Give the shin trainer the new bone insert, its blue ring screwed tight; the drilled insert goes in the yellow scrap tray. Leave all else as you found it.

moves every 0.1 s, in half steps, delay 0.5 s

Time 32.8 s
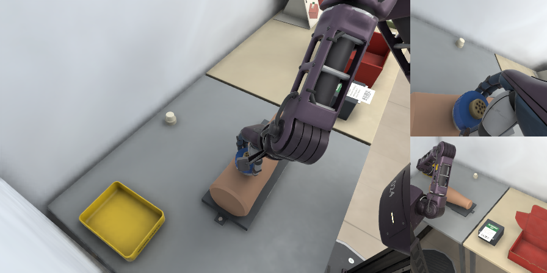C549 R523614331500600500476500597055t512504604i520571606m505571606r492534555l482533550e561527349

R500500500500384500500i499491499m500490498r500500498l501501498
R500498500500384500500t499517498r500500498
R500500500500384500500r500500498l500500498e561532600
R502500501498384499500t498517498r500500498l500500498
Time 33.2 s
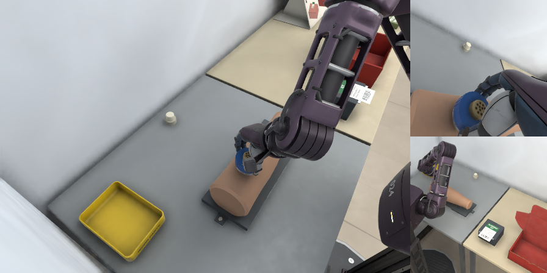C549 R523614331500600500447500585052t513506605i520571606m505571605r492534554l482533549e565525355

R502500501498398499500e548506543
R502500501499422502500m500491499r500500498l500500498
R500500500500440500500
R499498502500450500500t497516498r500500498l500501498e506500502
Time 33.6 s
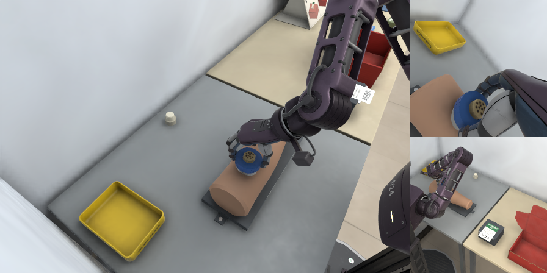C549 R524614330500600500402500518051t514506605i520570605m505570605r492534552l483534547e575532378

R496498502500450500500
R496500502500438500500e495622590
R497500500498422499500r500501499l500501499e483650586
R498498503498426499500t498511500i500495500m500494499e479630555
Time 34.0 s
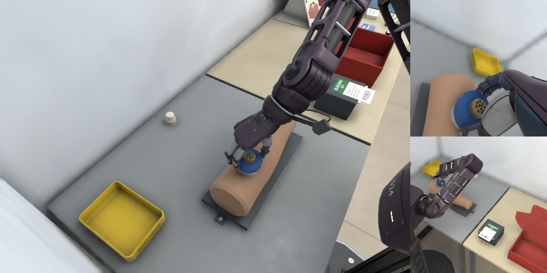C549 R524614330500600500411500453051t513507605i520571605m505571605r492534550l482533545e581531381

R499498502498456499500t500503500i500499500m500499500r500500501l500500501
R497500500498494499500t500498500i500501500m500501500r500499501l500499501
R498500499498536499500t499496500i499503500m500503500e513458490
R498500499500564500500t499495500i499504500m500504500
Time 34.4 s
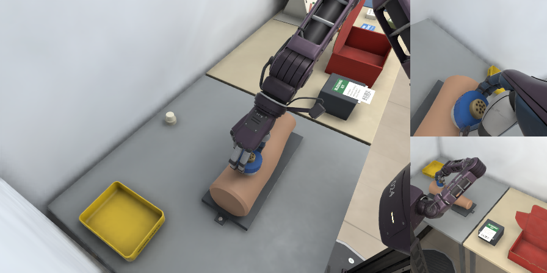C549 R524614330500600501438501422051t513506604i520570605m505571605r492534548l482534543e580550394

R501498498500576500500
R502498497500572500500i500502500e508424461
R502498497500568497500r500500503l500500501e499472482
R500500497500570500500t500501500l501499505e488516503
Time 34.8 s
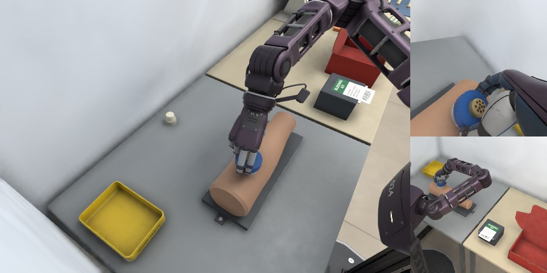C549 R524614331500600500456500410055t514505605i520573605m506573606r492534548l482534544e580555396

R498500499500584500500r500499503
R497498498499602502500r500500502l500500503
R497498495502614501500r500500502l500500501e435468431
R499498494502616501500r500500502l500500502e437438393
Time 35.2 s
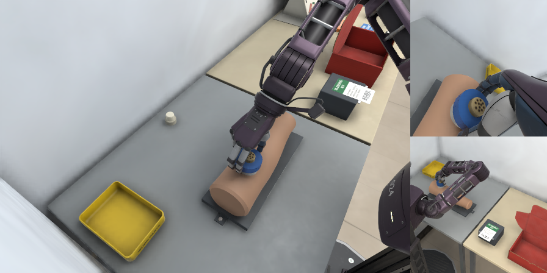C549 R524614331500600500418500442062t513501605i520576605m506576606r492534549l482534544e582541390

R500498497502616501500l500500501e447426371
R500500500503618500500t500503500i500496500m500497500r500500502l500500501e457434361
R500500500501618498500t500505500i500495500m500495500e467450364
R501500498501616498500i500495500e472472384
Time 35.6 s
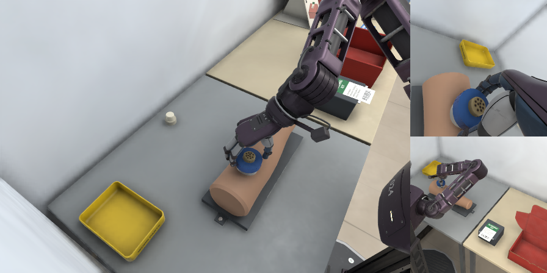C549 R524614331501600499400501503062t513502605i520577605m506576606r492533552l482533548e573540384

R500498497500580500500t500499500i500495500m500495500
R500500497500538500500i500495500m500495500
Rt500503500i500499500m500499499
R504500498501498498500t500510500i500497500m499496499r500500499l500500499
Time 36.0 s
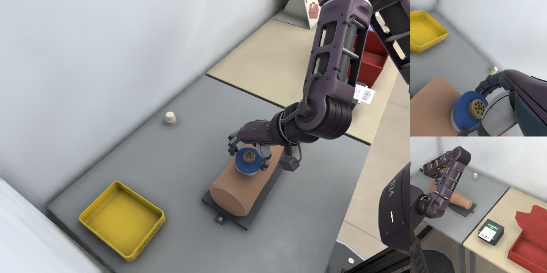C549 R524614331500600500434500575059t513503605i520575605m506575606r492533555l482533550e564527357

R502498497500462500500t501517499i499494499m499494498r500500497l500500498e517486508
R501498498500420500500t501518499i499492500m499492499l501500498
R503498500500392500500t500518498i499490499m500490498l501500498e536500580
R502498501500384500500r500500498l501500498
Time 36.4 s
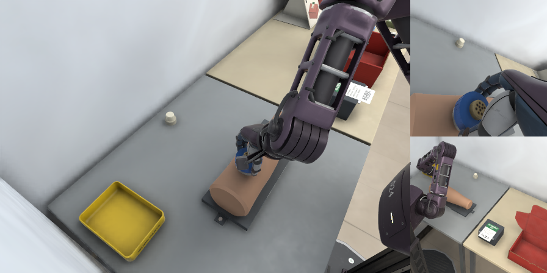C549 R523614331500600500475500597055t512503605i520570605m506571606r492533555l482533550e561527349

R500498500500382500500t498517498r500500498
R501498498500382500500r500500498l500500498
R503498500500384500500
R502500501498384499500t497518498m500491499r500500498l500500498
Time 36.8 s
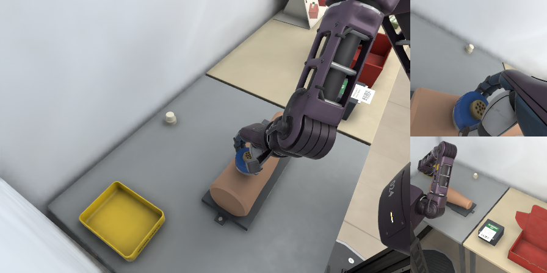C549 R523614331500600500442500582051t514506605i520570605m505570605r492533553l482533548e566525356

R502500501500404500500
R502498501499428502500
R500500503500444500500t496516498r499501499l500501499e511488496
R498498503500448500500e505522522
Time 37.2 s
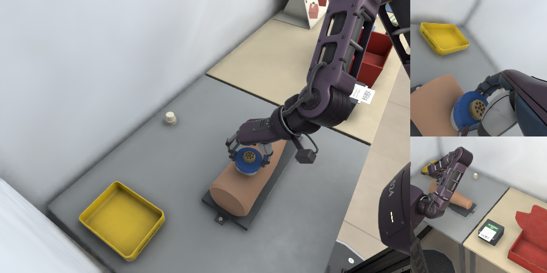C549 R523614330500600500402500522051t514506604i520569605m505570605r492533551l483533546e573529373

R497500500500444500500e499582568
R497500500498430499500e490634589
R498500503498420499500t499517499m500490498r500501499l500501499e480644571
R498496503497434500500
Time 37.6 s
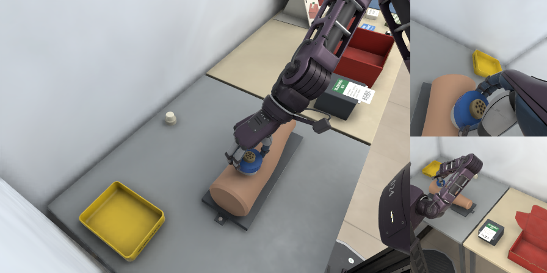C549 R524614330500600500411501455051t514507604i520570605m505571605r492533549l482533544e581532382

R498494503497468500500
R499492502
hold
hold
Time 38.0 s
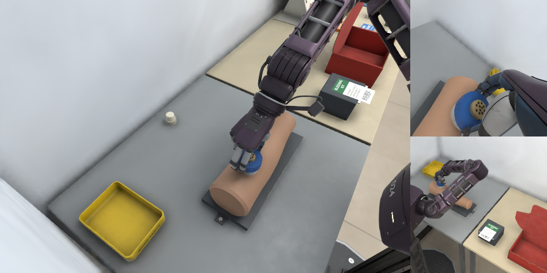C549 R524613330500600501443501418051t512506604i520569605m505571605r491534548l482534543e580553396

R498500499t501517498r500501500
hold
hold
R500480497
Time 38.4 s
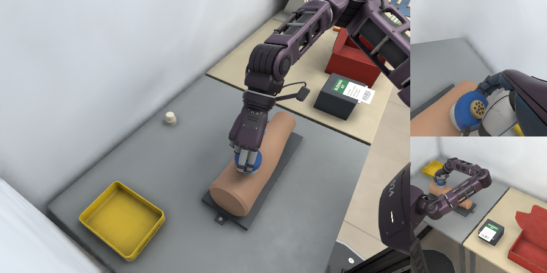C549 R524612331500600500462500408051t511507604i520569605m506571605r492535547l482535543e579558397

R501458496t502517499
R497428498
R489416504
R468452521500498500500
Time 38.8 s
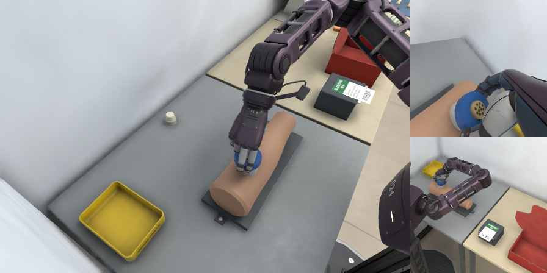C549 R524612331500600500462500408051t511507604i520569605m506571605r492536547l482535543e579558397

R445504538e477516494
R434554545e468536495
R439582541e467548497
R446594536
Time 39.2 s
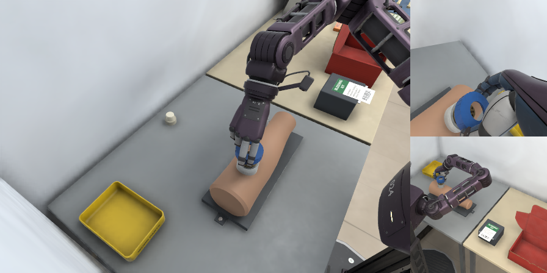C549 R523602331500600500462499408051t511506604i520569605m505570605r492536547l482535543e580554396

R447594535502500501500
R450598534
R454598532e469560488
R460598527e471554485
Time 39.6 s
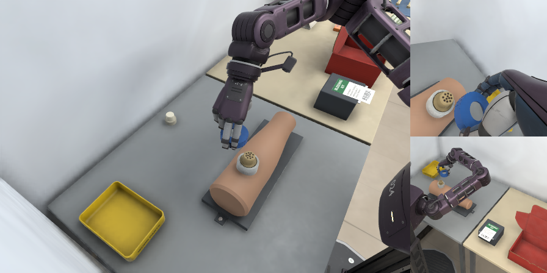C549 R512605339500600499462499407051t512506604i520569605m505570605r492536547l482535543e574560395

R471590518502500501500
R485572509
R496550502t502514499i499494499m500493499
R500524500502498501500t501505500i500498500m500498500
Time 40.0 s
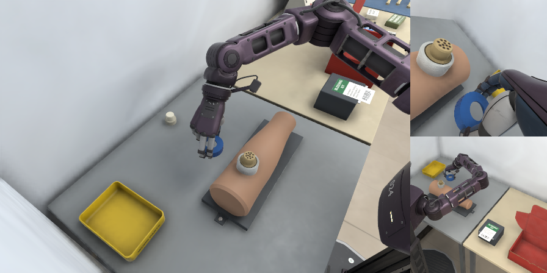C549 R501625346500600499463499407051t512506604i520569605m505570605r492536547l482535543e567573393

Rt500499500i500501500m500501500
R500500497t499497500i500503500m500503500
R500500497500498500500t499495500i500505500m500505500
Rt500492500i500511500m500509500r500500501l500499503
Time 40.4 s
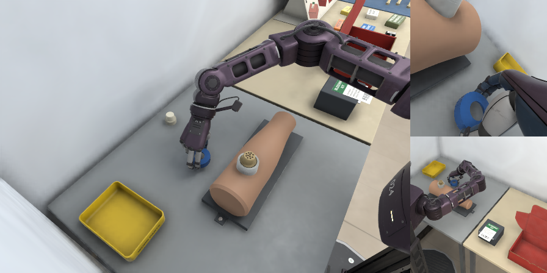C549 R496642350501600499463500407051t512506604i520569605m505570605r492536547l482535543e564582391

R501498498t501496500i500508500m500507500r500498505
Rr500499504l500498505
Rl500500503
R500494497r500500502l500500502
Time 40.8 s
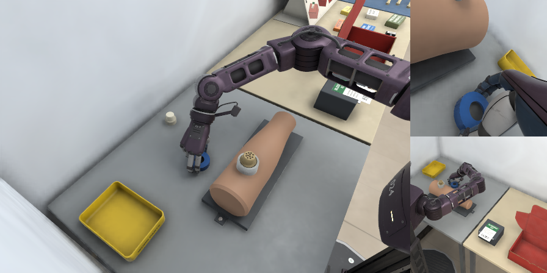C549 R496644350500600500464500407056t512503604i520571605m505572605r492536547l482535543e563583391

R500476497l500500501
R502450497500502500500t500506500i500493500m500494500r500499504l501499502
R508422493502512501500t500512500i500488500m500488500l501499502e516448512
R516402487502524501500t500503500i500498500m500499500r500500502e529428518
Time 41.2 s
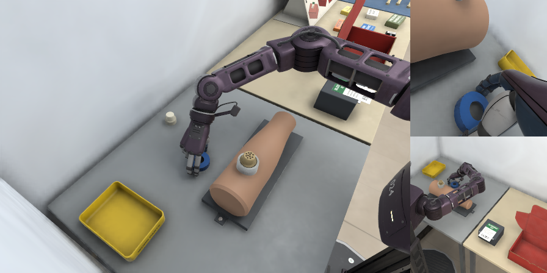C549 R496644350500600500465500406069t513498604i520580605m505580605r492534551l482533547e563584391

R527394478500530500500t500508500i500496500m500497499r500500499l500500499e539418518
R538394471498530499500t500504500i500496500m500496500r500501500l500500501e544418515
R549400465498530499500i500495500m500495500r500500501l500500501e548416510
R556406458500530500500t500501500i500499500m500499500r500500501l500500501
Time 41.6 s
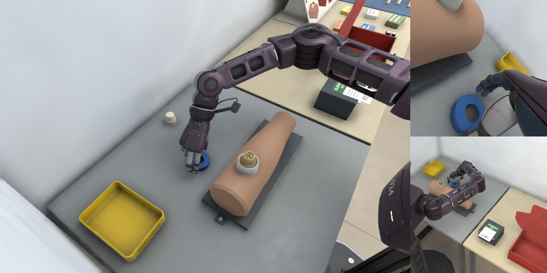C549 R496637350500600500463500407062t513501604i520576605m505577605r492534554l482533549e565578392

R562412455500528500500t500508500i500496500m500497500r500500499l500500499
R567422451498528499500t500499500i500499500m500499500r500500499l500500499
R571450449500530497500t500505500i500496500m500496500e551424484
R567484451500530497500t500497500i500501500m500499500r500500501e540428476
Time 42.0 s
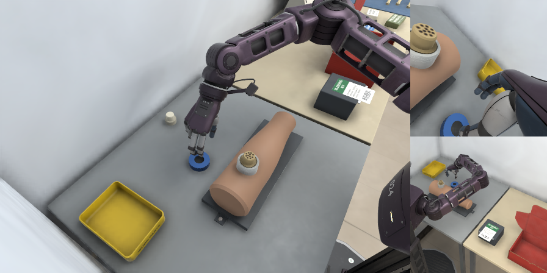C549 R502615346500600500445500417048t513510605i520569605m505570605r492534555l482533550e574560395

R546518465500530497500m500501500l500500501e521446473
R522540482500528500500m500501500e502474481
R505534494500518500500
hold
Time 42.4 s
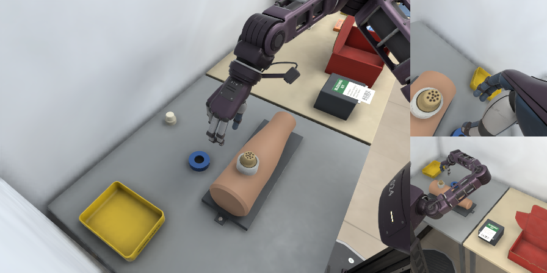C549 R515598337499600500429499430042t513513605i520567605m505568605r492534555l482533550e584544394

R500502497498502499500
hold
hold
R501518498t500504500i500498500m500498500r500500499l501500499
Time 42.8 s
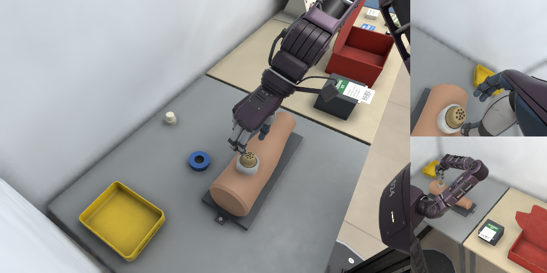C549 R524603331499600501416500445044t513511605i520567605m505568605r492534556l482533550e586537389

R501538498t500509499i500496500m500496499r500500498l501500498
R500542497t500505500i500495500m500495500r499500500l501500500
R500534497t500504500i500495500m500495500r500500501l500500501
R500520497t500503500i500495500m500496500r500500501l500500501
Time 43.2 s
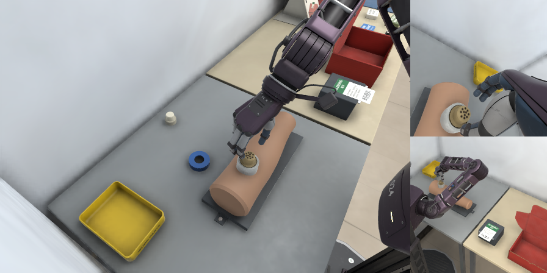C549 R524603331500600500415500447044t513511605i520568605m505568605r492534556l482533550e586537389

Rt500504500i500495500m500495500
Rt500504500i500495500m500496500
Rt500504500i500495500m500496500
Rt500504500i500495500m500496500
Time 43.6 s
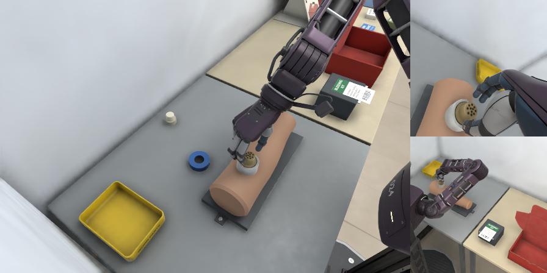C549 R524610331500600500415500447034t513517604i520563605m505563605r491534555l483533550e583539390

Rt500499500i500499500m500496500
Rt500499500m500496501
Rt500503499i499498499m499500500
Rt501511498i499494499m500498499r500500499l500500499
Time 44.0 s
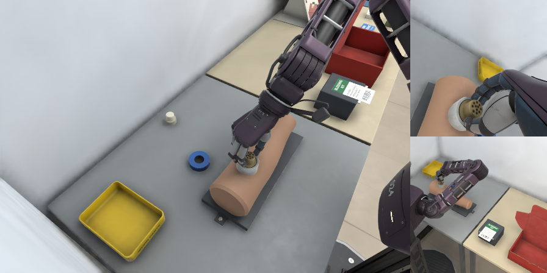C549 R524612331500600500415500447024t513521604i520557605m505558605r492534556l482533550e583540390

Rt501515496i499493498m500496497r500500497l500500498
Rt501513497l501500498
R501488498i499492498m500495498l501500498
R501468498t501512497r500500498l501500498
